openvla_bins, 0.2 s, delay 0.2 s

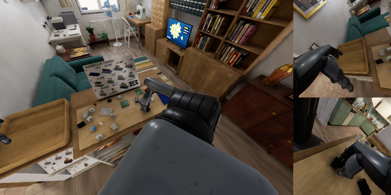R -3 85 800, 0 63 78, -63 60 -49, 26, tips 17 24 124, 25 67 125, 6 67 124, -13 41 62. L -520 121 346, 0 63 78, 85 41 -34, 96, tips 17 13 122, 29 -106 123, 6 -107 125, -18 -107 121. Base. Head -58 51. Camera 706, 0 -63 -78

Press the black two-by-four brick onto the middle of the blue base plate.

128 124 124 128 128 128 30 128 128 128 128 128 128 128 128 128 128 129 127 128 128 128 128 128 128 255 128 128 128 128 128 128 128 128 128 128 128 128 128 128 128 128 128
